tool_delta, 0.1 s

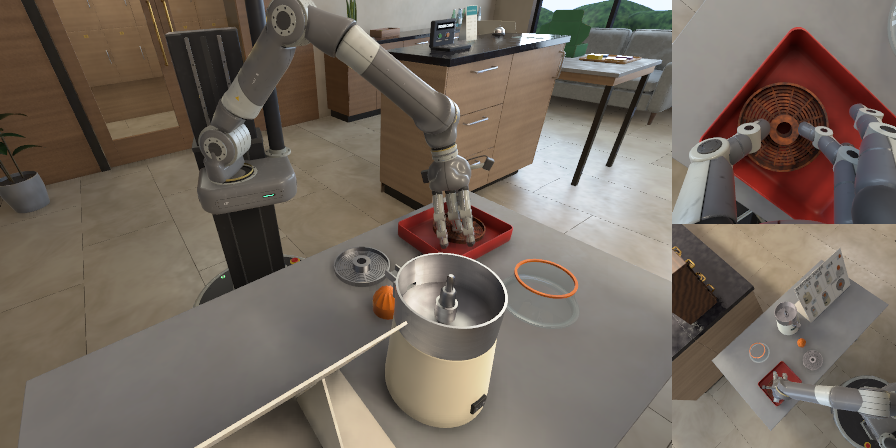R 292 503 753, 27 95 -14, -35 -4 -94, 37, tips 0 -31 176, 30 94 176, 0 29 178, -30 95 176. Camera 536, -3 55 83, 100 6 0

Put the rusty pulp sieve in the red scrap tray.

R499500501500500500507t500496500i500501500m500503499r500500500
